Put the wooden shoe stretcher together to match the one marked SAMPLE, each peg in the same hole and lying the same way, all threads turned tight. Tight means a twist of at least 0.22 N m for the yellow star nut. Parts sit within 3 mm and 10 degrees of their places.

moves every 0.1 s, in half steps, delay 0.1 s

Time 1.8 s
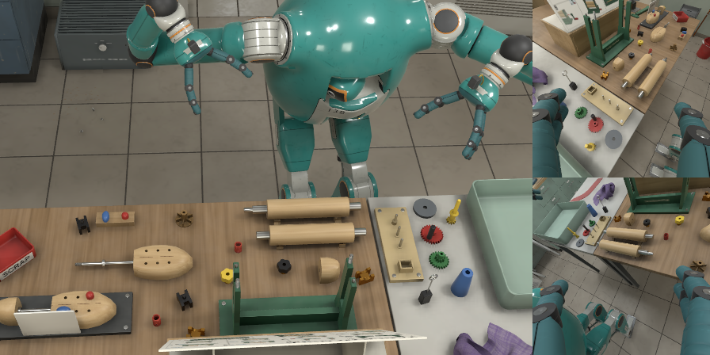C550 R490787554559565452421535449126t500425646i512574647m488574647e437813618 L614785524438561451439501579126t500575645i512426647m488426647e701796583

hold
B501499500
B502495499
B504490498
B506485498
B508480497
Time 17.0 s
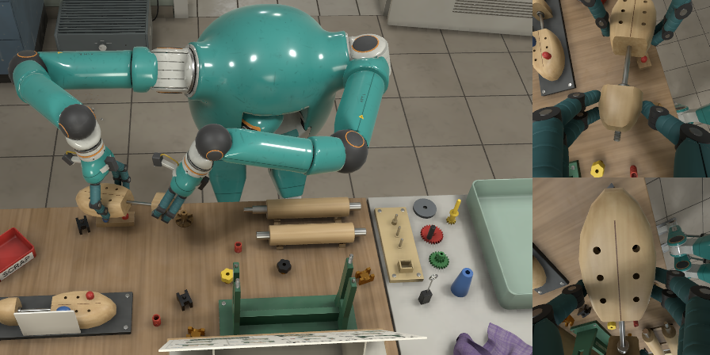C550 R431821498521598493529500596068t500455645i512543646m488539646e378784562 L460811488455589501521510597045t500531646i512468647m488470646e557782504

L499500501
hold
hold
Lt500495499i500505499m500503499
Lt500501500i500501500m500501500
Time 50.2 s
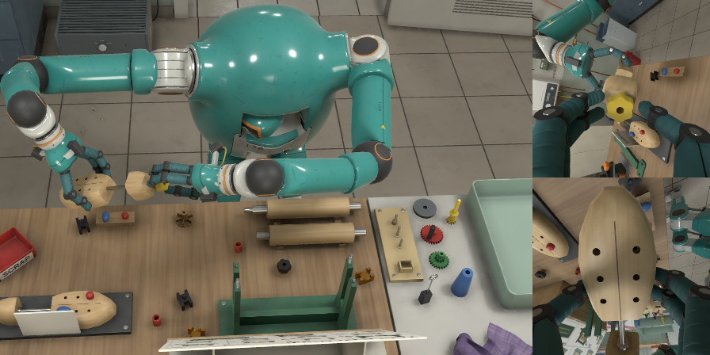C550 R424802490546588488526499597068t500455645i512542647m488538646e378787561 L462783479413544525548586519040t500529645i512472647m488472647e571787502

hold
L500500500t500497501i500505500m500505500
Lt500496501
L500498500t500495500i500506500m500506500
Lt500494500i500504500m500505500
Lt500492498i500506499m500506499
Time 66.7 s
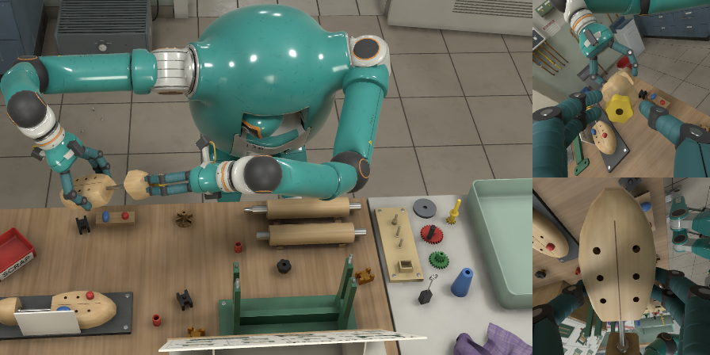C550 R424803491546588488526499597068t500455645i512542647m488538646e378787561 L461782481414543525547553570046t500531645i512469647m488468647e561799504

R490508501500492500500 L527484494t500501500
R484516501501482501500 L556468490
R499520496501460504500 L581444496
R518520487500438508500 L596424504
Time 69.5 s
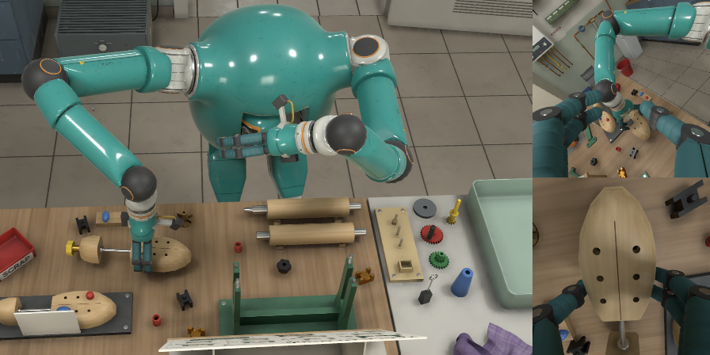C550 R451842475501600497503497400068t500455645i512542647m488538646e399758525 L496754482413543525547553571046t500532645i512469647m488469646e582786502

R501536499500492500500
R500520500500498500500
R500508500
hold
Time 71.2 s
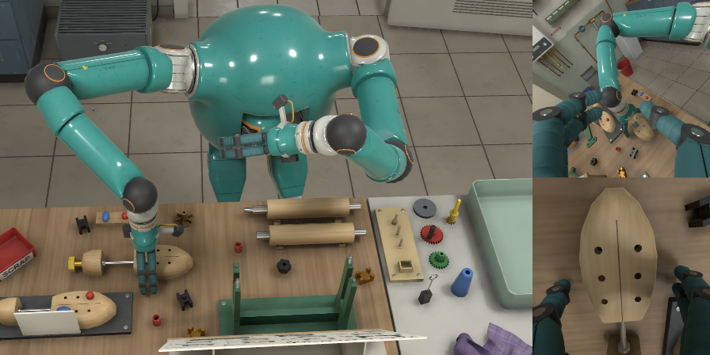C550 R452848475501600498507498400126t500426646i512573647m488573647e401759523 L496754482413543525547553571046t500532645i512469647m488469646e582786502

R500488500t500511500i500492500m500492500
R499470501t500512500i500488500m500489500
R498456504t500511499i500489499m500490499
R495452510t500507499i500490499m500491499
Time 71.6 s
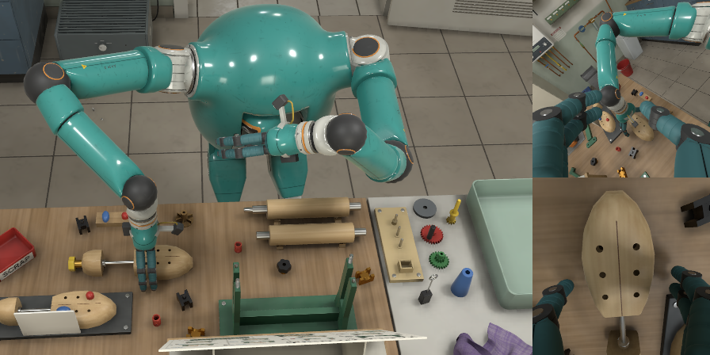C550 R451844475501600497507497400110t500436646i512563647m488564648e399758525 L496754482413543525547553571046t500532645i512469647m488469646e582786502

R491454517t500506500i500489500m500490500
R488456525t500505500i500487500m500489500
R481464536t500506500i500487499m500489500
R474478551501500501500t500507500i500488494m500489498
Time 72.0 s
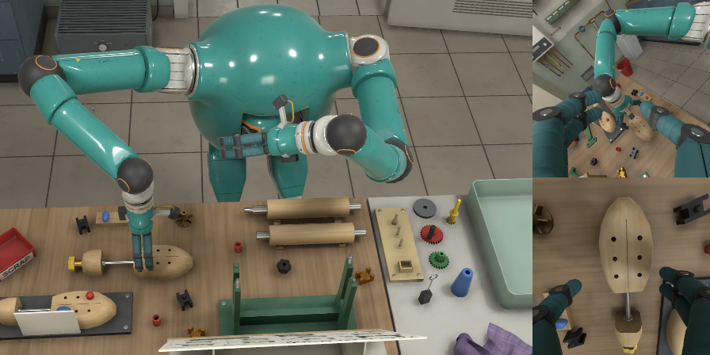C550 R449834479501600497507497400090t500444646i512549646m488552647e393760532 L496754482413543525547553571046t500532645i512469647m488469646e582786502

R469490561t500508500i500487488m500489493
R465500565503500500500t500508500i500488486m500488487
R465512565504500502500t500508496i500489490m500488486
R466522564t500509492i500490495m500489490e471546554
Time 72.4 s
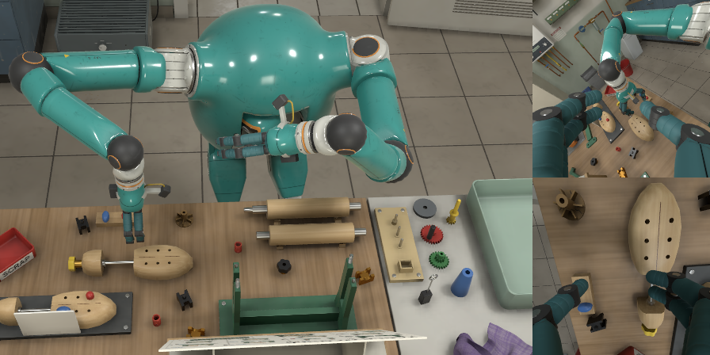C550 R442832493501600498507498400064t500453645i512532633m488536637e384771544 L496754482413543525547553571046t500532645i512469647m488469646e582786502

R471530557t500509489i500490499m500489496e476538554
R475532547501500501500t500512488i500495500m500494499
R481534536t500510491i500496500m500495500
R485534528503498500500t500508495m500496500
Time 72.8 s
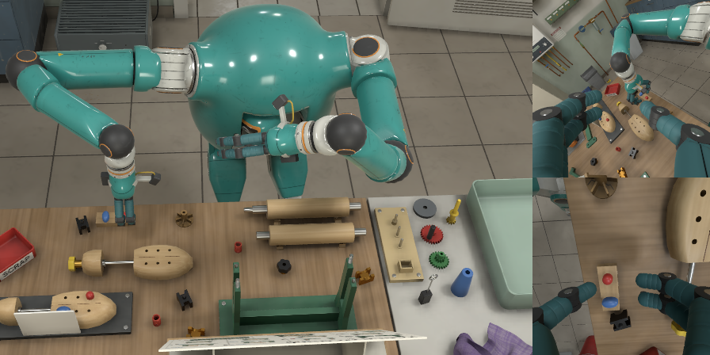C550 R436838504500600499507499400039t500467632i512523631m488525631e380778555 L496754482413543525547553571046t500532645i512469647m488469646e582786502

R489526518t500506499
R497512508501500501500t500505500
Rt500504500m500500499
Rt500505499i500497499m500498499 L500500500
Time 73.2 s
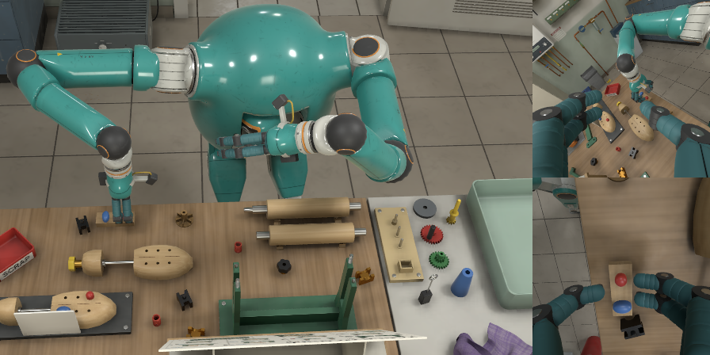C550 R435843507500600500507500400029t500475629i512521631m488521630e379779557 L496754482413543525547553571046t500532645i512469647m488469646e582786502

Rt500501500i500499500m500499500
R497506500t500503499i500497499m500497500
R497516500t500500501i500501501m500501501
R497520500i500502500
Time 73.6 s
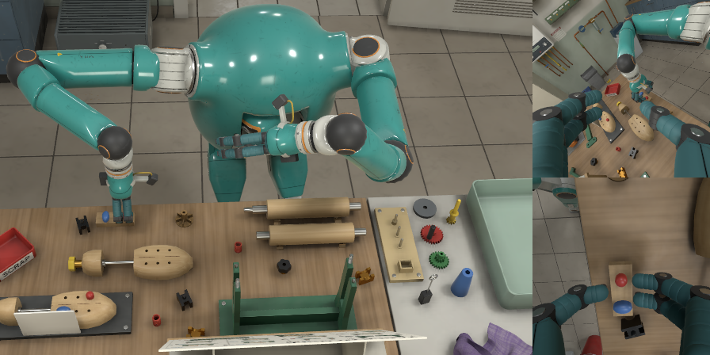C550 R434844507500600500507500400024t500478629i512519630m488519630e379780557 L496754482413543525547553571046t500532645i512469647m488469646e582786502

R497520500
R497520500i500501500
R499518501
R500512500
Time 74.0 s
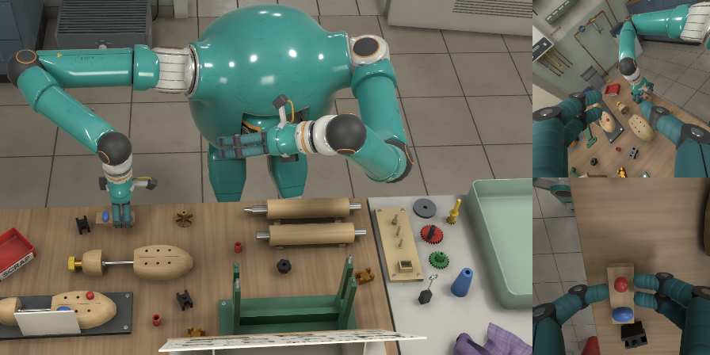C550 R434848508500600500507500400026t500478630i512521630m488521631e379780557 L496754482413543525547553571046t500532645i512469647m488469646e582786502

hold
hold
hold
Rt500506500i500495500m500495500
hold
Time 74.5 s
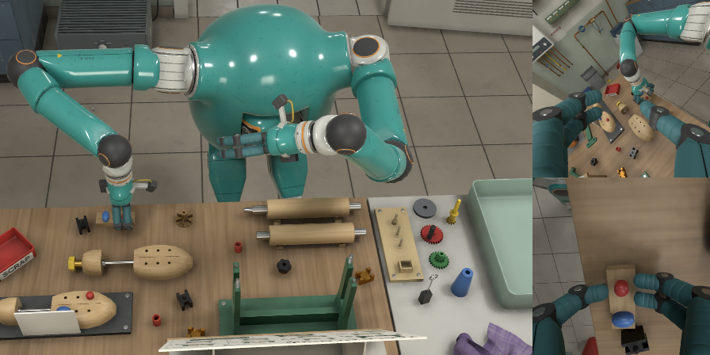C550 R434849508500600500507500400024t500479630i512520631m488520631e379780557 L496754482413543525547553571046t500532645i512469647m488469646e582786502

R501500499i500495500m500495500
Rt500503500i500495500m500495500
Ri500495500m500495500
Rt500503499i500495500m500495500
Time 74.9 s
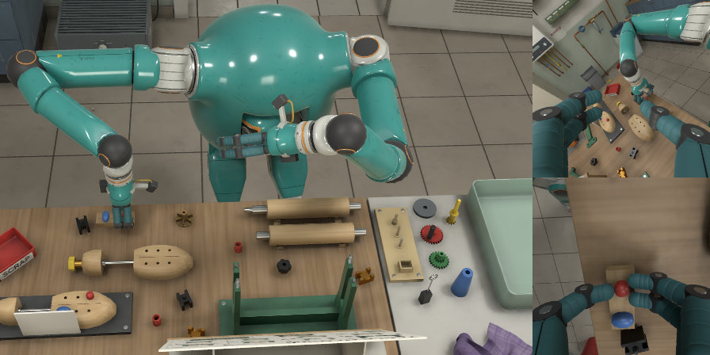C550 R434849507500600500507500400012t500484630i512514631m488514631e379779557 L496754482413543525547553571046t500532645i512469647m488469646e582786502

Rt500501499i500495500m500495500
Rt500498500i500495500m500495500
Rt500498500i500495500m500500499
Ri500495500m500501499
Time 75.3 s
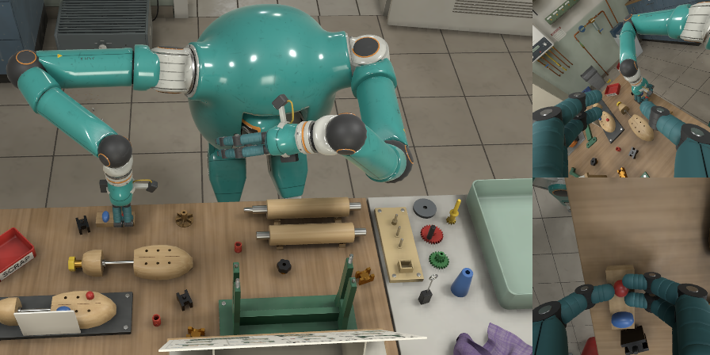C550 R434849507500600500507500400009t500483630i512508631m488510631e379779557 L496754482413543525547553571046t500532645i512469647m488469646e582786502

Rt500503498i500500499m500498499
Rt500506497i500499498m500496498
Rt500504498m500496499
hold
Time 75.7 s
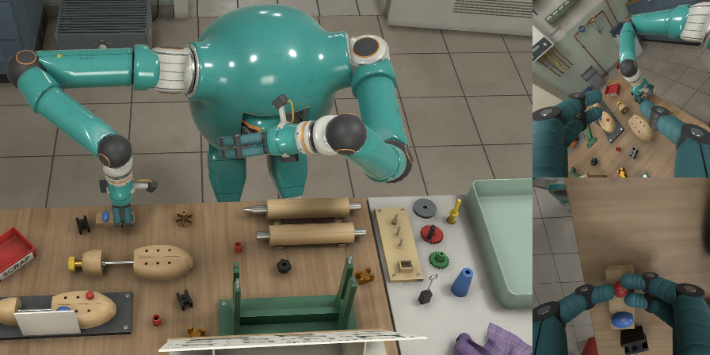C550 R434849507500600500507500400007t500485629i512507630m488511631e379779557 L496754482413543525547553571046t500532645i512469647m488469646e582786502

R500496500t500504499i500498499m500495498
R499486501
R504470496i500497499
R513450488t500505498m500494497
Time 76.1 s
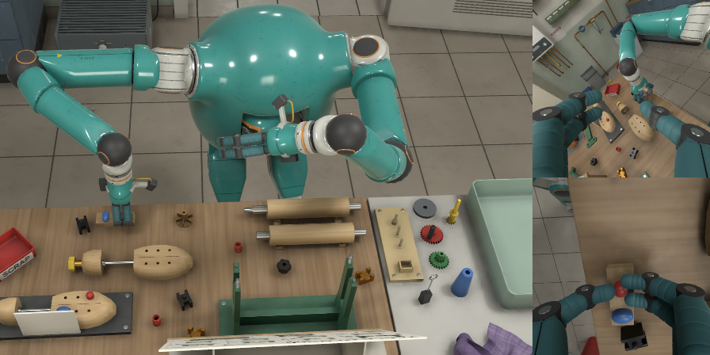C550 R434846507500600500507500400007t500485629i512508630m488511631e379780557 L496754482413543525547553571046t500532645i512469647m488469646e582786502

R534442469m500493497
R562448440
R584464420500502500500m500493496
R593484412i500497498
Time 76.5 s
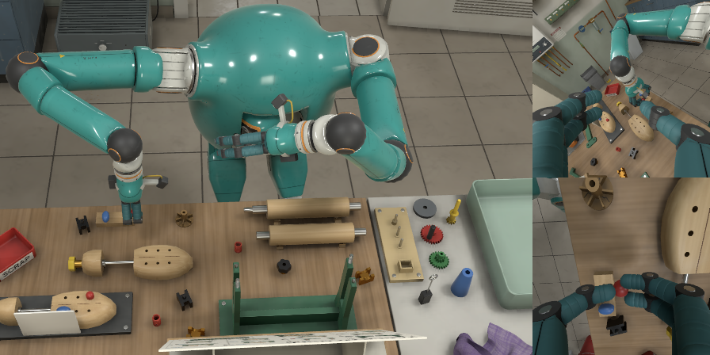C550 R444836498499600500507500400007t500485629i512507630m488510632e383772546 L496754482413543525547553571046t500532645i512469647m488469646e582786502

R588502419t500506497i500496498m500492495e588426400
R577516430
R552520453
R521510478
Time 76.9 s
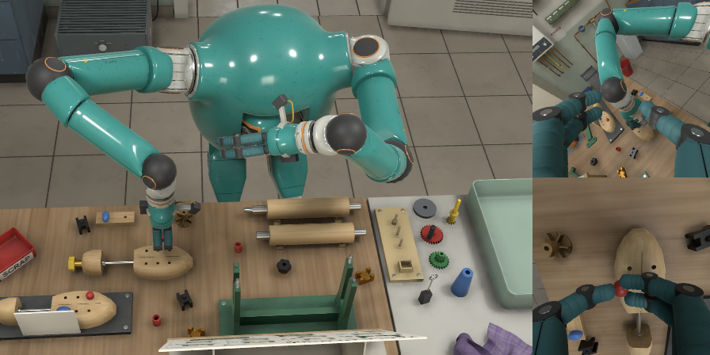C550 R462837481499600501506501400006t500485630i512506630m488510632e405754522 L496754482413543525547553571046t500532645i512469647m488469646e582786502

R503504494
hold
R499500501499500499500
Ri500498499m500491494
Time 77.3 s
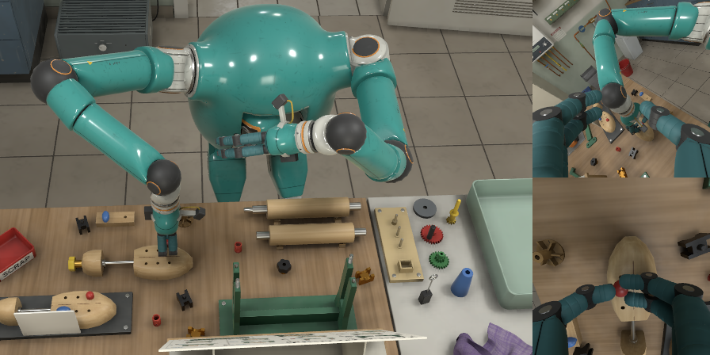C550 R463838480500600500506500400006t500485630i512506630m488510632e405754521 L496754482413543525547553571046t500532645i512469647m488469646e582786502

R500500500
R500506500
R500512497497500500500
R500516497
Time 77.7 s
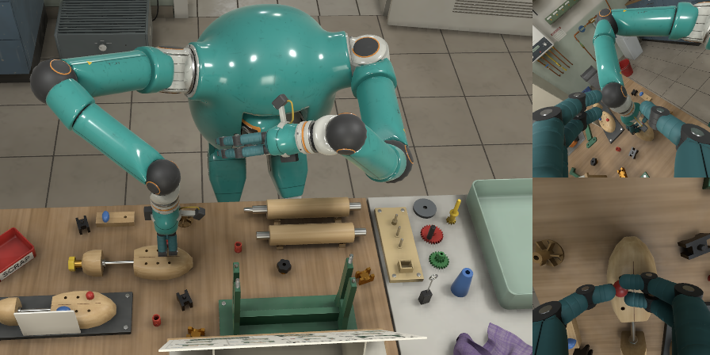C550 R463839480500600499506499400006t500485629i512506630m488510632e405755521 L496754482413543525547553571046t500532645i512469647m488469646e582786502

R501516499
R500512500
R500504500
hold
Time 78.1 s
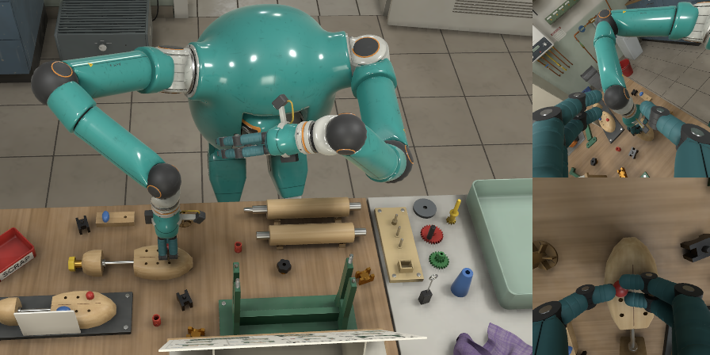C550 R463841480500600499506499400006t500485629i512506630m488510632e405755520 L496754482413543525547553571046t500532645i512469647m488469646e582786502

hold
R500508500
R500516500i500499500m500491493
R501512501
hold
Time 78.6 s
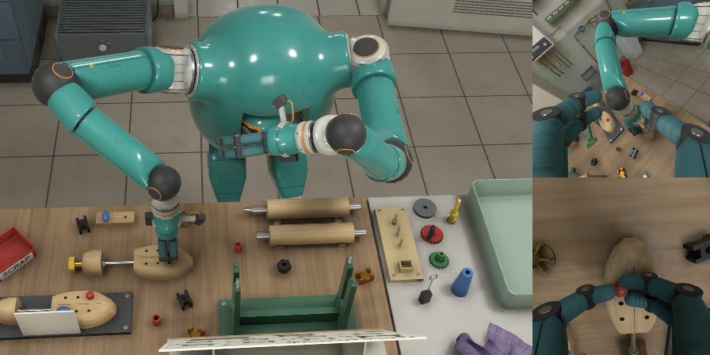C550 R463843480500600499506499400006t500485629i512506630m488511631e406755520 L496754482413543525547553571046t500532645i512469647m488469646e582786502

R500502500
hold
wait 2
Rt500503499m500495497
Rt500500501i500499500m500499500
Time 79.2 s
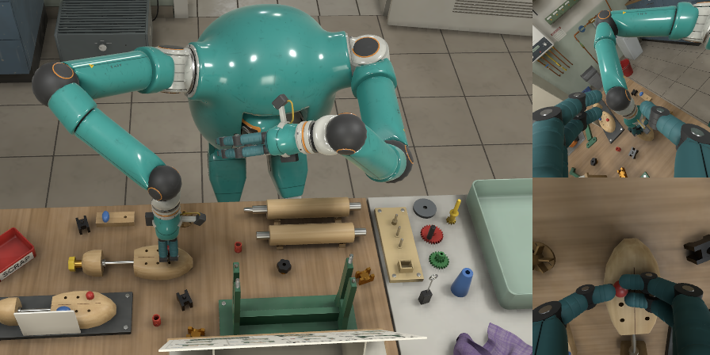C550 R463843480500600498506498400006t500485629i512506630m488511631e406755520 L496754482413543525547553571046t500532645i512469647m488469646e582786502

Rt500498500i500502500m500502500
Rt500497500i500503500m500503500
Rt500496499i500505500m500504500
Rt500493500i500513500m500508500
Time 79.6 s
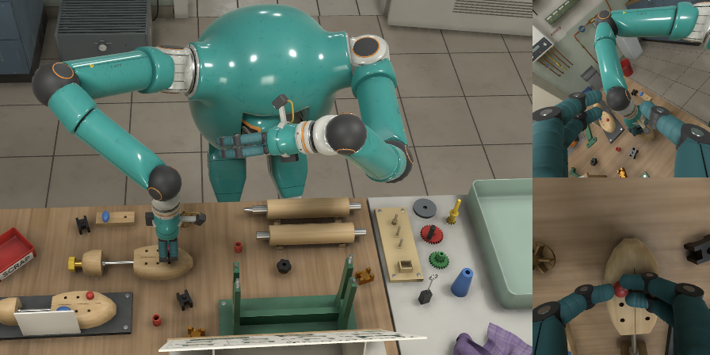C550 R463843480500600499506499400010t500483630i512508630m488513631e406755520 L496754482413543525547553571046t500532645i512469647m488469646e582786502

Rt500495500i500513500m500508500
hold
hold
hold
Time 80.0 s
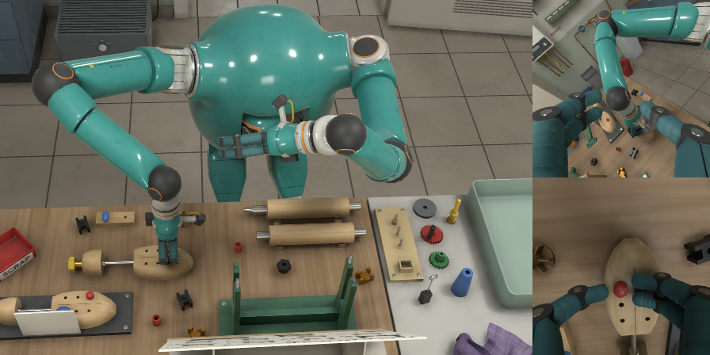C550 R463843480500600499506499400026t500477630i512520630m488521631e406755520 L496754482413543525547553571046t500532645i512469647m488469646e582786502

Rt500501500
hold
R500490500
R500476500
R488460508500516500500
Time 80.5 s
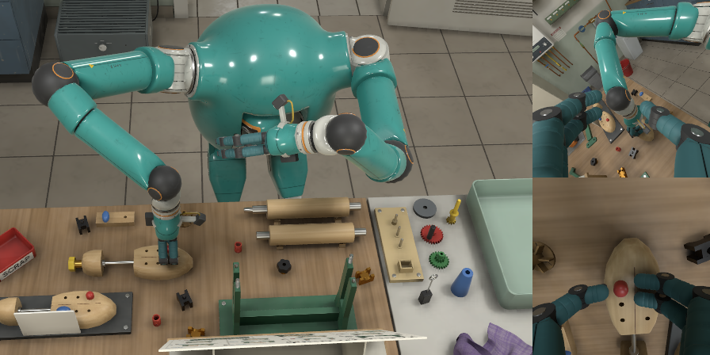C550 R463842480500600499506498400026t500478630i512521630m488521631e405755521 L496754482413543525547553571046t500532645i512469647m488469646e582786502

R469444520500544503500
R451448532500564503500
R434468544500574503500
R424488551500576503500
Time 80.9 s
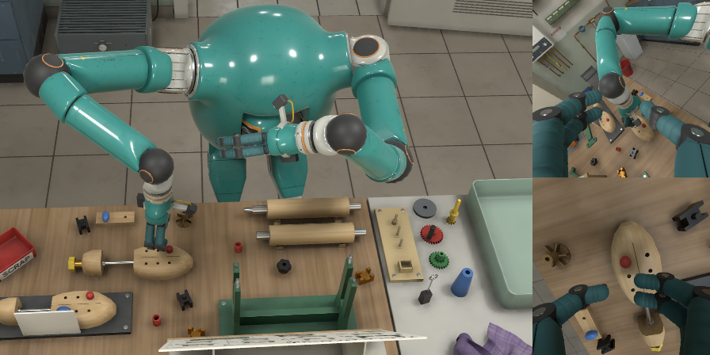C550 R455831485498600498471498404026t500478630i512521630m488521631e395758531 L496754482413543525547553571046t500532645i512469647m488469646e582786502

R421496550498576504500
R421502550498576504500
R423510552498576504500e454570575
R424524551497576506500
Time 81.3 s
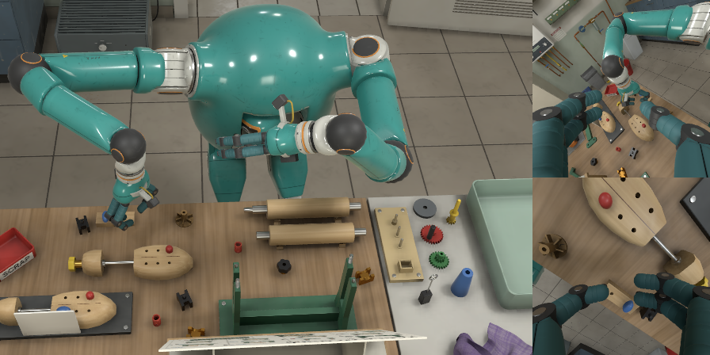C550 R438831496496600499424496435026t500478630i512521630m488521631e382774547 L496754482413543525547553571046t500532645i512469647m488469646e582786501

R429536547497576506500
R442542537496568504500
R459544527497556503500
R478532515498536504500
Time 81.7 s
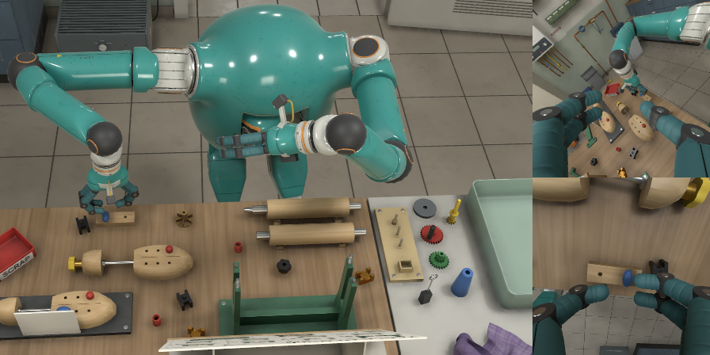C550 R424839505492600499402492483026t500478630i512521630m488521631e378785562 L496754482413543525547553571046t500532645i512469647m488469646e582786501

R491516505500514503500
hold
R500500500500500500500
hold
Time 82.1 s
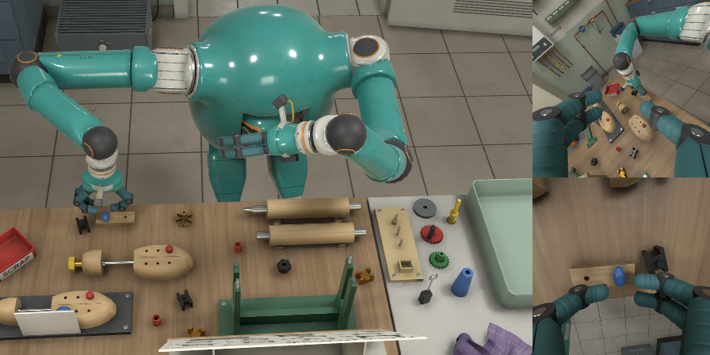C550 R422842506491600500401491494026t500478630i512521630m488521631e378786563 L496754482413543525547553571046t500532645i512469647m488469646e582786501

hold
R499514499500498500500
R499530499500496500500
R499532499
R500526500
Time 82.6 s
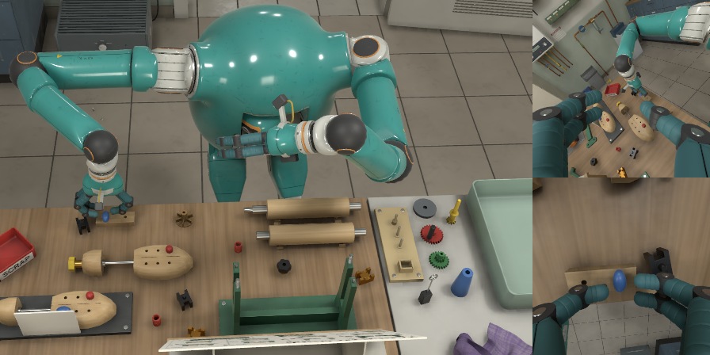C550 R422847506491600500401491492026t500478630i512521630m488521631e378786563 L496754482413543525547553571046t500532645i512469647m488469646e582786501

R500514500
R500504500
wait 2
Rt500505500i500495501m500494500
Re500494500
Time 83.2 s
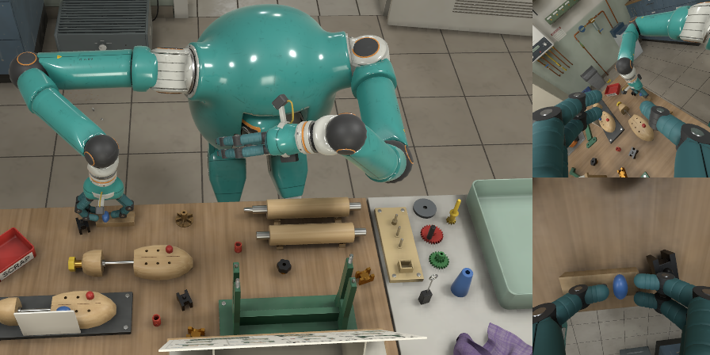C550 R422848506491600500401491492024t500479630i512521630m488520631e378786563 L496754482413543525547553571046t500532645i512469647m488469646e582786501

R500502500i500495500m500494500
Rt500503500i500494500m500494500
Ri500495500m500494500
Rt500503500i500495500m500494500
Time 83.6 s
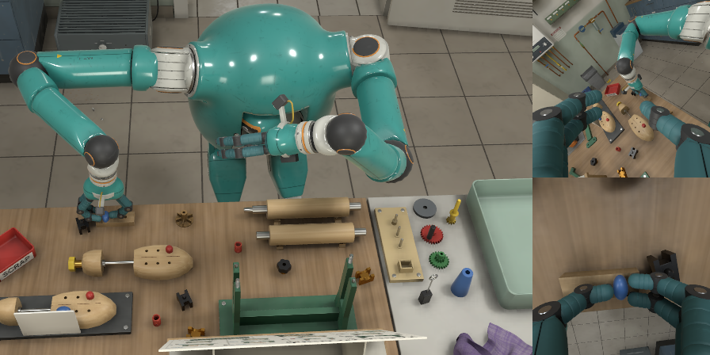C550 R422849506491600499401491492012t500484630i512514631m488512631e378785563 L496754482413543525547553571046t500532645i512469647m488469646e582786502

Rt500503500i500494500m500494500
Rt500499500i500495500m500500499
Rt500501499i500499499m500498498
Rt500504497i500498497m500496497
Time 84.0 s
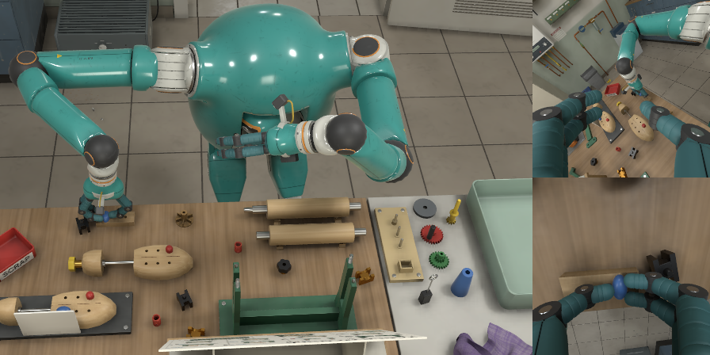C550 R422848506491600499401491492010t500483630i512511632m488511631e378785563 L496754482413543525547553571046t500532645i512469647m488469646e582786502

Rt500505497i500498497
Ri500497498
R500494500
R500484500
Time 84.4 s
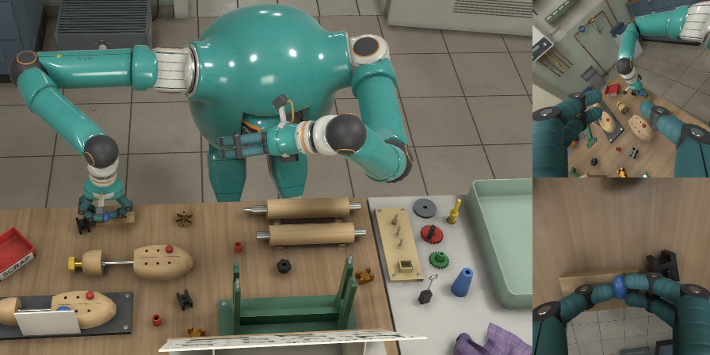C550 R422848506491600500401491492010t500484630i512511631m488511631e378785563 L496754482413543525547553571046t500532645i512469647m488469646e582786502

R506468495499510499500m500495498
R512452486499528499500
R521438473499550499500
R530430462500568497500t500505497i500496498
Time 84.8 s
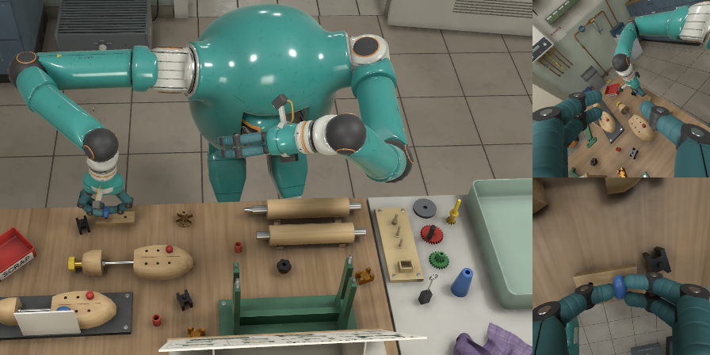C550 R425838503492600500401492513010t500484630i512511631m488511632e378783558 L496754482413543525547553571046t500532645i512469647m488469646e582786502

R542436448500578497500m500495497
R552452436500580497500t500506497m500494497
R557472429500580497500
R560488426499582499500
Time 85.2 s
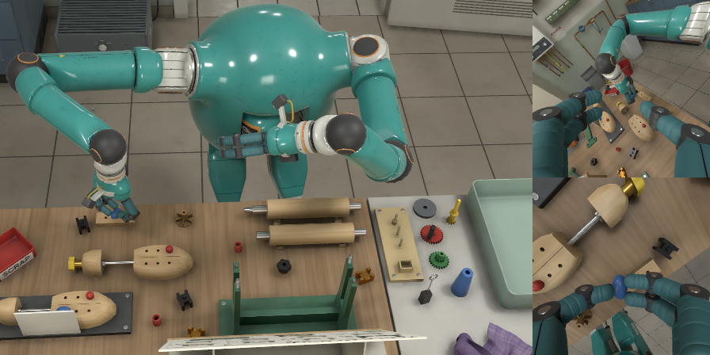C550 R435828490495600505425493566010t500484630i512511631m488511632e386768542 L496754482413543525547553571046t500532645i512469647m488469646e582786502

R560500423500582500500e564434422
R560510426503580500500
R552530436503574500500
R537552452500564500500
